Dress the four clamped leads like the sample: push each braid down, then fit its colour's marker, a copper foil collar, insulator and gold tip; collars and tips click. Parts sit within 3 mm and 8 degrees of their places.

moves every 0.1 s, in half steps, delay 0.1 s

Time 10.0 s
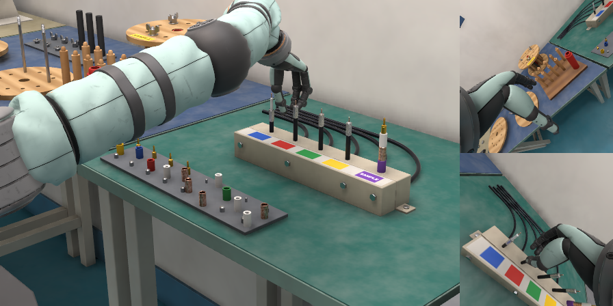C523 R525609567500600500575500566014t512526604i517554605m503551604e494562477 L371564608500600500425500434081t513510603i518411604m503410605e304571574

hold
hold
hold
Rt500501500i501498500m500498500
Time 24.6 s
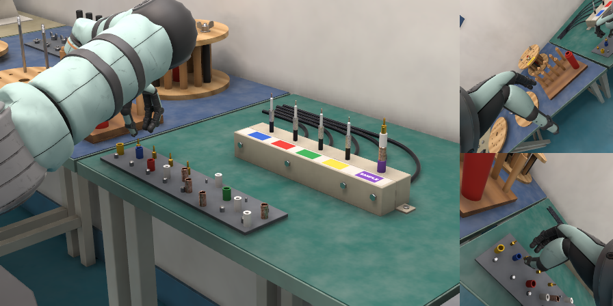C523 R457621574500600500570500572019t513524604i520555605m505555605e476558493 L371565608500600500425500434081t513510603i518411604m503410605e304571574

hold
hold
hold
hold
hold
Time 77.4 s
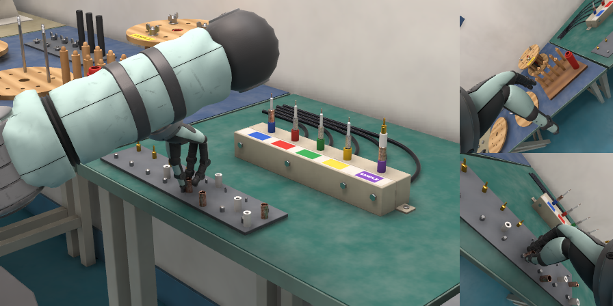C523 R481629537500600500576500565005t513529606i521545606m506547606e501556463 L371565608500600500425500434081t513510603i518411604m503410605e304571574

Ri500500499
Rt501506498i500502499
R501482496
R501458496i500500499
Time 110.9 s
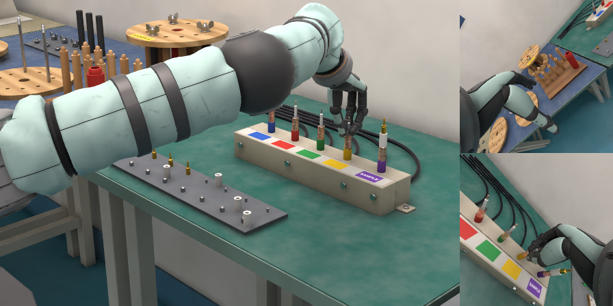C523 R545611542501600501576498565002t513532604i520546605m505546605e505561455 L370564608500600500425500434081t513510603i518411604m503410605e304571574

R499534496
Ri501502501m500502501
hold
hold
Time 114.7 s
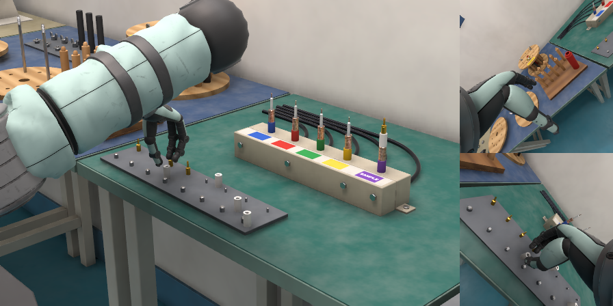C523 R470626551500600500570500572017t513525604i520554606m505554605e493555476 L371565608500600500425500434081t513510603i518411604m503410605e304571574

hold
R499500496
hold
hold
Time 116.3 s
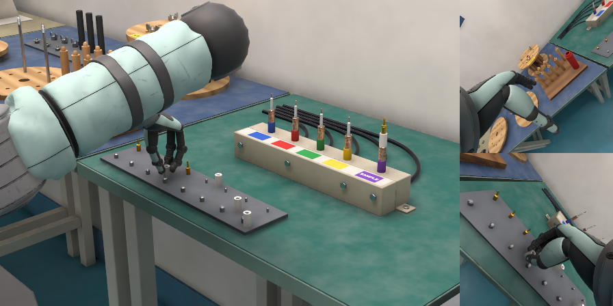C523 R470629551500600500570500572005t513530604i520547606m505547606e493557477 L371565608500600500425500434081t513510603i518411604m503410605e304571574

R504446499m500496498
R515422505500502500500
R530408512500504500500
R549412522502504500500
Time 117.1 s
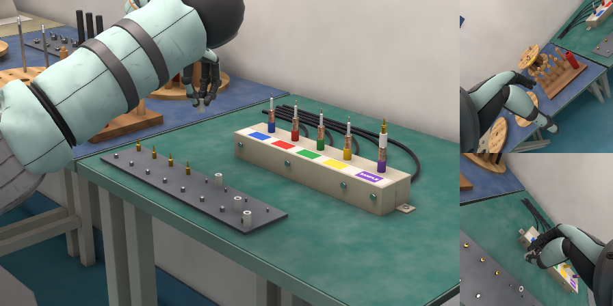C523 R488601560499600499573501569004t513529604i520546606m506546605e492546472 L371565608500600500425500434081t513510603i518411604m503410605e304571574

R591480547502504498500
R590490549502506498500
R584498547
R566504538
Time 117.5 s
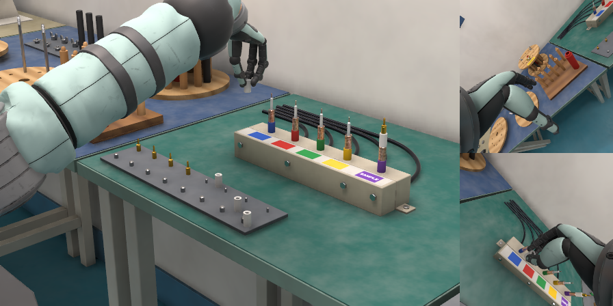C523 R508598572499600499575501566004t513529604i520546606m506546605e488551479 L371565608500600500425500434081t513510603i518411604m503410605e304571574

R544506525
R520502510
hold
hold
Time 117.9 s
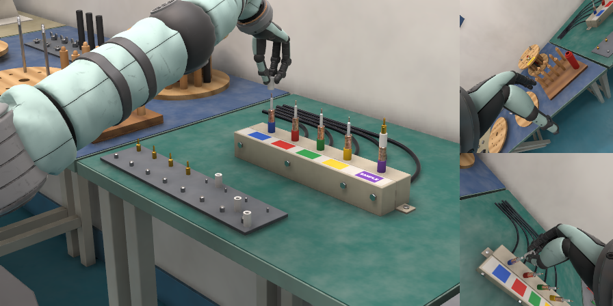C523 R517599577499600500575501566004t513529604i520546606m506546605e482558488 L371565609500600500425500434081t513510603i518411604m503410605e304571574

hold
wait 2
R499498496
R499498494
hold
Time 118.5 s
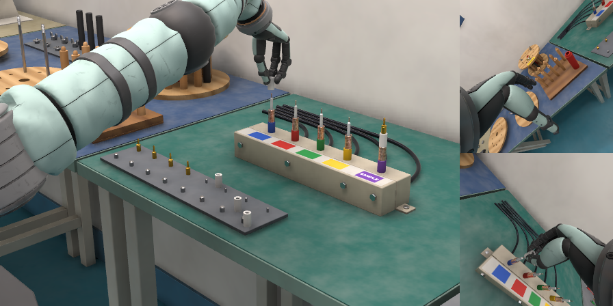C523 R517599577500600500575500566004t513529604i520546606m506546605e482558488 L371565608500600500425500434081t513510603i518411604m503410605e304571574

hold
hold
R497510495
R499524496
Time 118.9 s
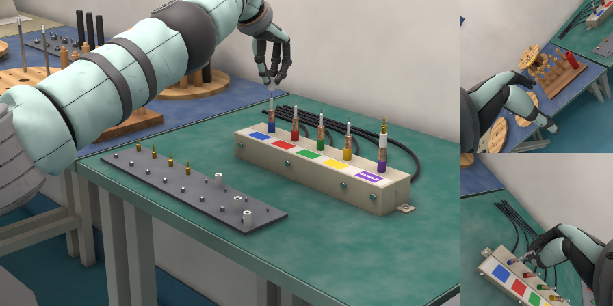C523 R517599577500600500575500566004t513529604i520546606m506546605e483558488 L371565608500600500425500434081t513510603i518411604m503410605e304571574

R499528496
R499528496
R499526496
R497520495
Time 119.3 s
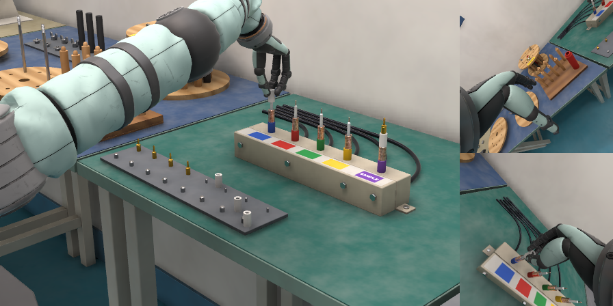C523 R517606577500600500575500566004t513529604i520546606m506546605e484561487 L371565608500600500425500434081t513510603i518411604m503410605e304571574

hold
hold
hold
Rt500503499i499498499m500498499
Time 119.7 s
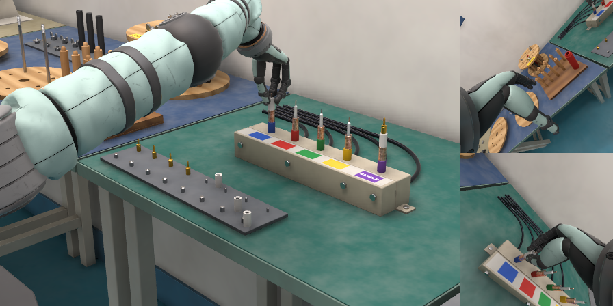C523 R517608577500600500575500566004t513529604i520546606m506547605e485562487 L371565608500600500425500434081t513510603i518411604m503410605e304571574

Rt500499500i500499500m500499500
Ri500501500m500501500
Rt500498500i500502500m500502500
Rt500498500i500503500m500503500
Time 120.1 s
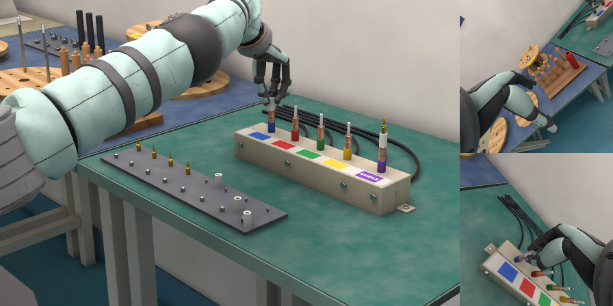C523 R517608577500600500575500566007t513528604i521547606m506547606e485562487 L371565608500600500425500434081t513510603i518411604m503410605e304571574

Rt500497500i500503500m500503500
Rt500496500i500507499m500507499
Rt500498500m500505499
Ri500504500m500503500
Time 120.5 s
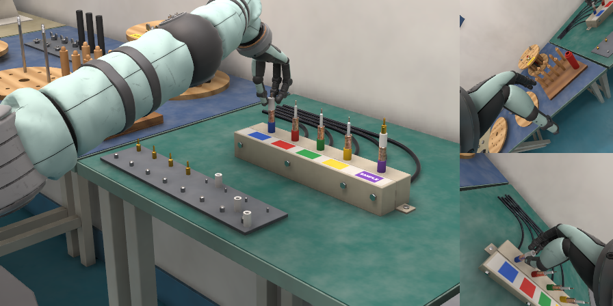C523 R517608577500600500575500566015t513525604i520552605m506552605e485562487 L371565608500600500425500434081t513510603i518411604m503410605e304571574

hold
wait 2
R499486496
R499468496
R495460487
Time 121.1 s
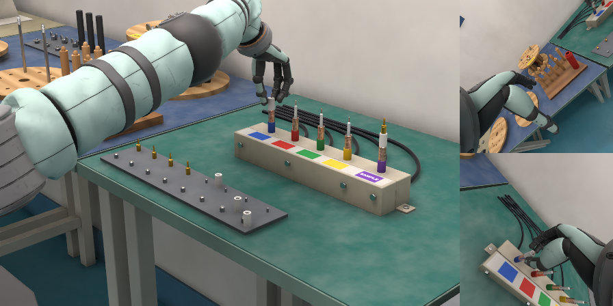C523 R517608577500600500575500566017t513524604i520554606m506554605e485562487 L371565608500600500425500434081t513510603i518411604m503410605e304571574

R485468473
R473482454
R458494434e543468439
R449510420e544476431
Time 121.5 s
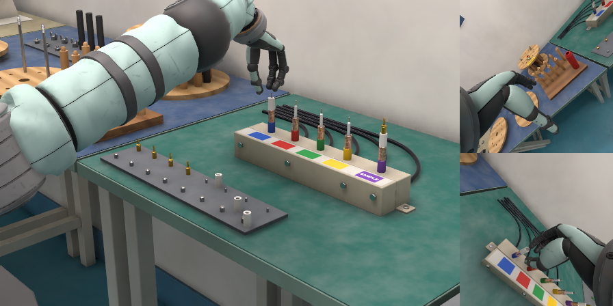C523 R513602572500600500575500566017t513524604i520554606m506554605e489555481 L371565608500600500425500434081t513510603i518411604m503410605e304571574

R447520418
R449530420
R450540425
R455552432
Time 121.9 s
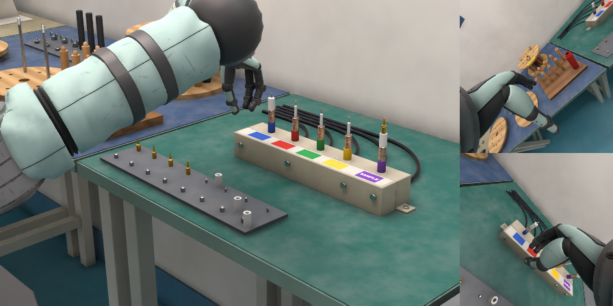C523 R502606555501600501575499566017t513524604i520554606m506554605e497550466 L371565608500600500425500434081t513510603i518411604m503410605e303571574

R461560439
R473558454
R483548472
R491528486
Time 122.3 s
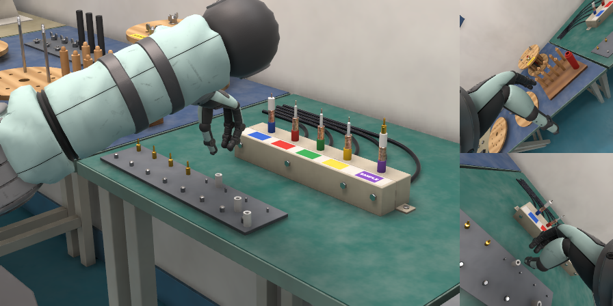C523 R494619542500600500575499566017t513524604i520554606m506554605e501552459 L371565608500600500425500434081t513510603i518411604m503410605e304571574

R495512493
hold
R500496498
hold
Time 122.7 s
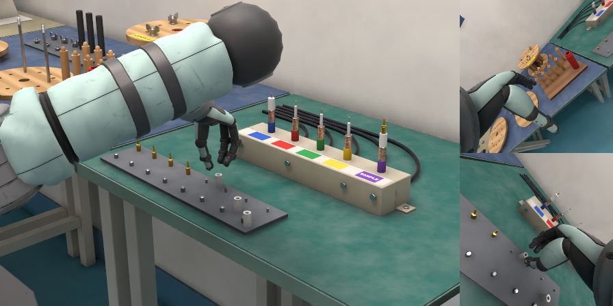C523 R492623541500600500575500566017t513524604i520554606m506554605e502554459 L371565608500600500425500434081t513510603i518411604m503410605e304571574

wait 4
R500496498
hold
hold
R502514500
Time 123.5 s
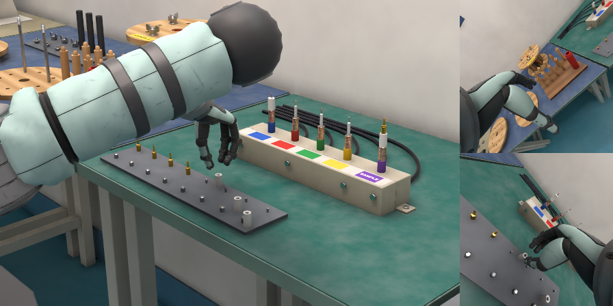C523 R493623541500600500575500566017t513524604i520554606m506554605e502554459 L371565608500600500425500434081t513510603i518411604m503410605e304571574

R502528500
R500528498
R500520498
R500508498
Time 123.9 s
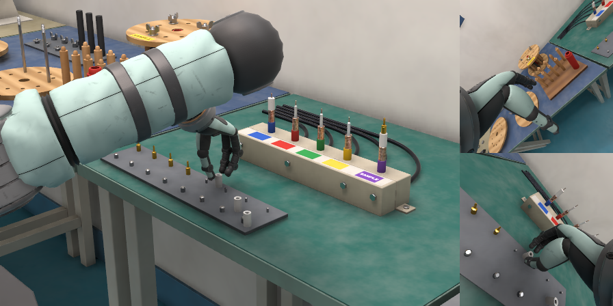C523 R493629542500600500575500566017t513524604i520554606m506554605e502557461 L371565608500600500425500434081t513510603i518411604m503410605e304571574

hold
R499498496
hold
Rt500502501i500496500m500497500
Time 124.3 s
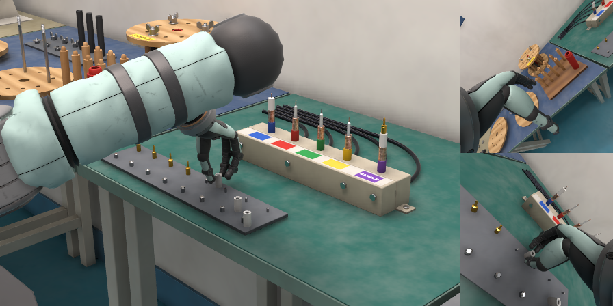C523 R493630541500600500575500566017t513524604i520554606m506554605e502557461 L371565608500600500425500434081t513510603i518411604m503410605e304571574

Rt500504501i500493500m500495500
Rt500504500m500495500
Rt500506500i499493500m500494500
Rt500506500i499493500m500494500
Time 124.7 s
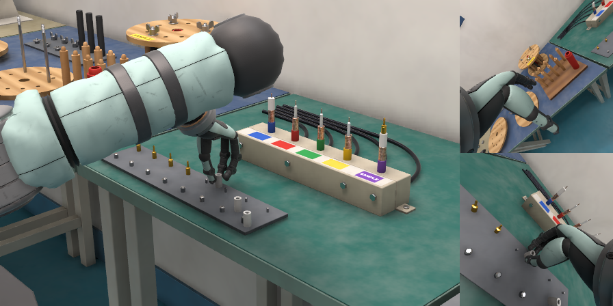C523 R493630541500600500575500566009t513527605i521548606m506550605e502557461 L371565608500600500425500434081t513510603i518411604m503410605e304571574

Rt500504500m500494500
Rt500504499i499496499m500498499
Rt500509497i499496498m499498498
Rt501510496
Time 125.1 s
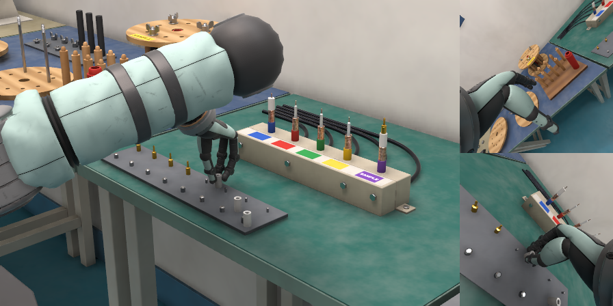C523 R493629541500600500575500566005t513528606i520545606m506546606e502557461 L371565608500600500425500434081t513510603i518411604m503410605e304571574

Rm499497498
R500494498t501507497
R500476498t501506498
R500454498
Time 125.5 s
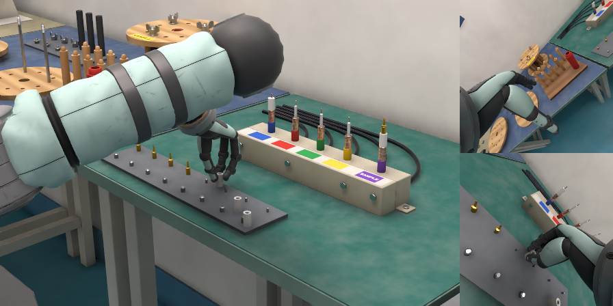C523 R493629542500600500575500566004t513530604i520546606m505547606e502557461 L371565608500600500425500434081t513510603i518411604m503410605e304571574

R505430503
R515416507
R527416516
R542420527
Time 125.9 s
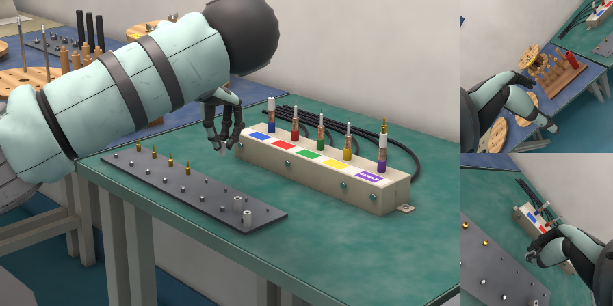C523 R496613543500600500575500566004t513530604i520546606m505547605e501550459 L371565608500600500425500434081t513510603i518411604m503410605e304571574

R554434535
R562446539
R569460544
R572472549
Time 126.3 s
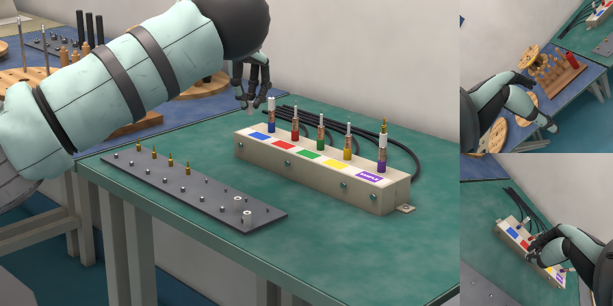C523 R508600552499600500575501566004t513530604i520546606m505547605e498547461 L371565608500600500425500434081t513510603i518411604m503410605e304571574

R572486549
R567496544
R552502535
R534506523
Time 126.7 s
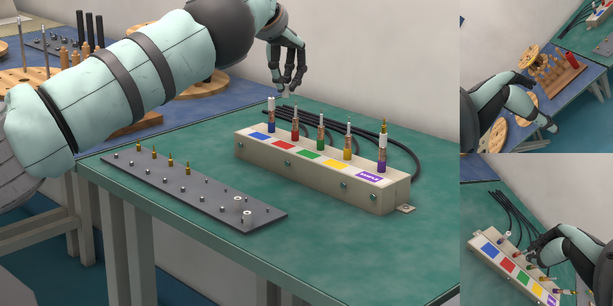C523 R523598563499600499575501566004t513530604i520546606m505547605e494552472 L371565608500600500425500434081t513510603i518411604m503410605e304571574

R516504509
hold
hold
hold
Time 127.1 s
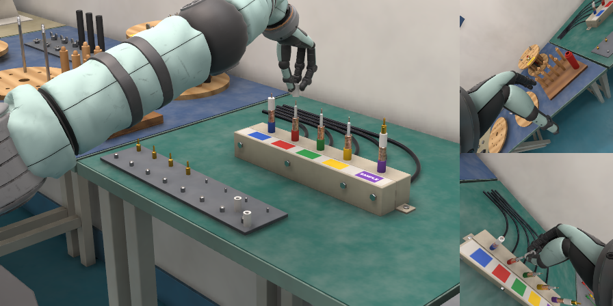C523 R527599565500600500575500566004t513530604i520546606m505547605e492555476 L371565608500600500425500434081t513510603i518411604m503410605e304571574

hold
R500512498
R500526500
R498530498t499506498i499495498
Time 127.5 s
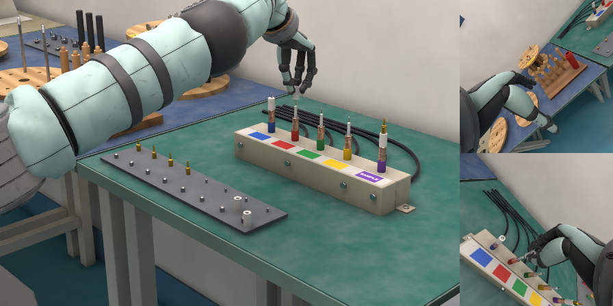C523 R527601566500600500575500566004t513530604i520546606m505547605e493556477 L371565608500600500425500434081t513510603i518411604m503410605e303571574

R497530495
R497526495
R499520496
R499510496
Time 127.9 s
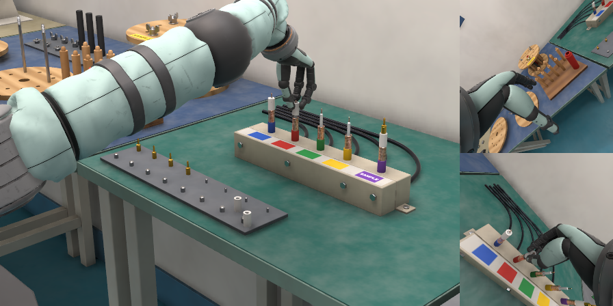C523 R526608566500600500575500566003t512530604i520544605m505547605e494559476 L371565608500600500425500434081t513510603i518411604m503410605e304571574

hold
hold
Rt501503499i499499499m500498499
Rt500499500i500499500m500499500
R499496496i500501500m500501500
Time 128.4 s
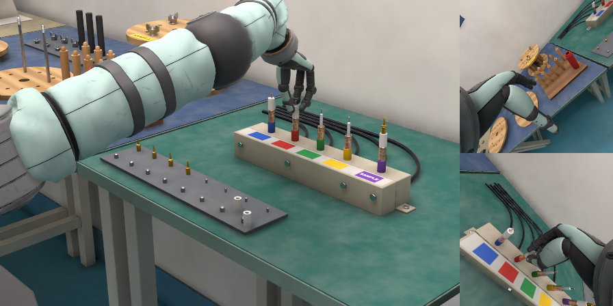C523 R526609566500600500575500566004t512529604i520545605m505547605e494560476 L371565608500600500425500434081t513510603i518411604m503410605e303571574

Rt500498500i500501500m500502500
Rt500498500i500502500m500503500
Rt500497500i500503500m500503500
Rt500496500i500509500m500506500
Rt501498500m500504500
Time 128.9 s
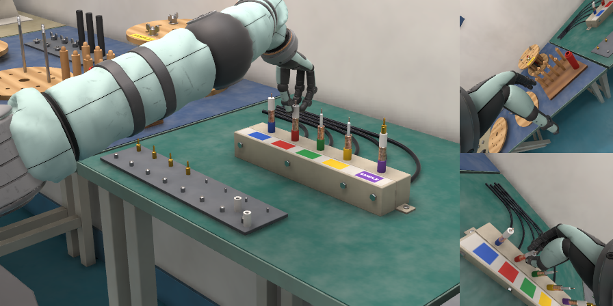C523 R526609566500600500575500566010t512526604i521548605m505551605e494560476 L371565608500600500425500434081t513510603i518411604m503410605e304571574

Ri499506500
hold
hold
hold
R499486496
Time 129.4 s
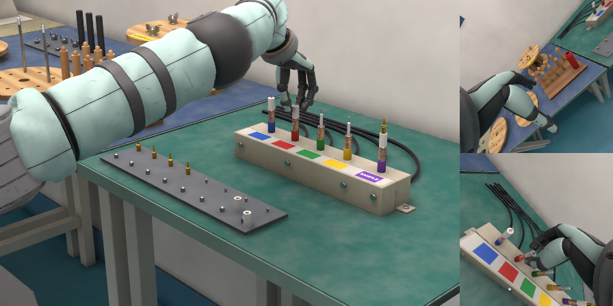C523 R526609566500600500575500566017t513524604i520555605m505554605e494560476 L371565608500600500425500434081t513510603i518411604m503410605e304571574

R499468496i500499500
R496460489
R488468477
R478480457
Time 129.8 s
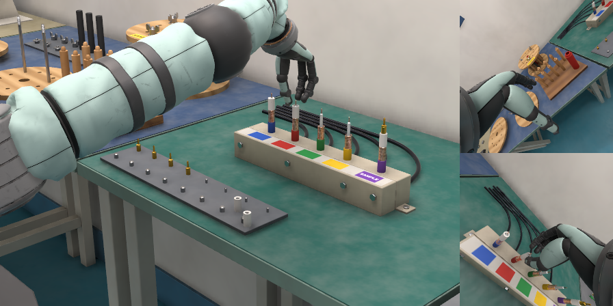C523 R526604565500600500575500566017t513524604i520554605m505554605e494557475 L371565608500600500425500434081t513510603i518411604m503410605e304571574

R466490434e531476437
R457500418e534480423
R454510413
R454516413
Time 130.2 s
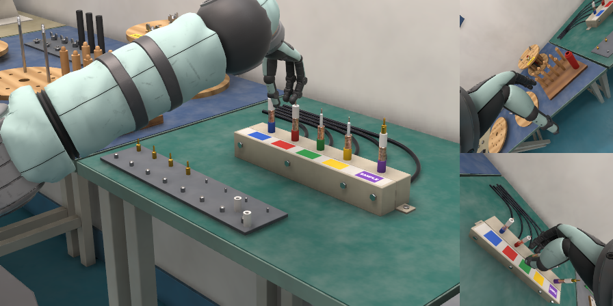C523 R519602552500600500575499566017t513524604i520554605m505554605e500551461 L371565608500600500425500434081t513510603i518411604m503410605e304571574

R452524413
R454532415
R457538420
R460548425
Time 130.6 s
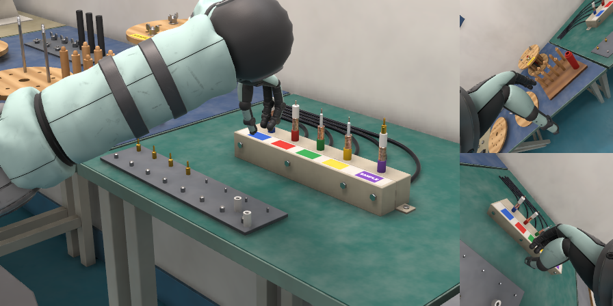C523 R509607534501600501575499566017t513524604i520554605m505554605e504548445 L371565608500600500425500434081t513510603i518411604m503410605e304571574

R465556432
R473554450
R484544468
R491530484
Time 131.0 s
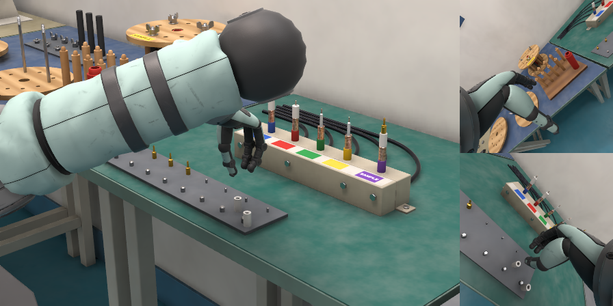C523 R501619520500600501575499566017t513524604i520554605m505554605e506552436 L371565608500600500425500434081t513510603i518411604m503410605e304571574

R497512493
hold
hold
hold
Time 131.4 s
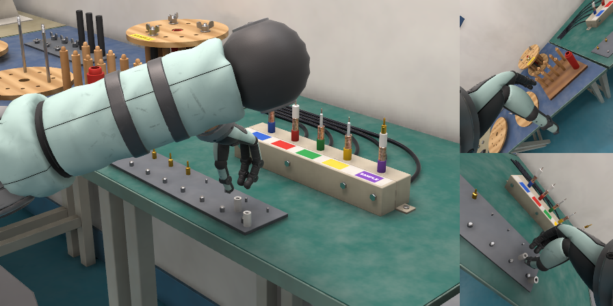C523 R500623518500600500575500566017t513524604i520554605m505554605e507553436 L371565608500600500425500434081t513510603i518411604m503410605e304571574

hold
R500514498
R500528498
R500528498
R500520498
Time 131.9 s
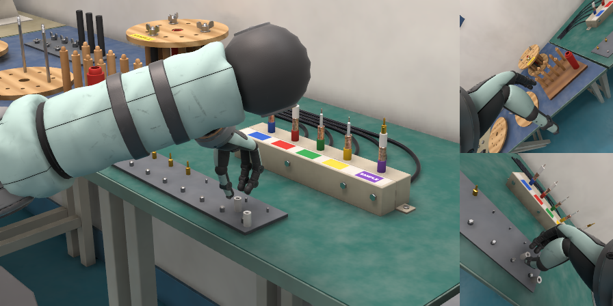C523 R500626518500600500575500566017t513524604i520554605m505554605e507555437 L371565608500600500425500434081t513510603i518411604m503410605e304571574

R498510498
hold
hold
hold
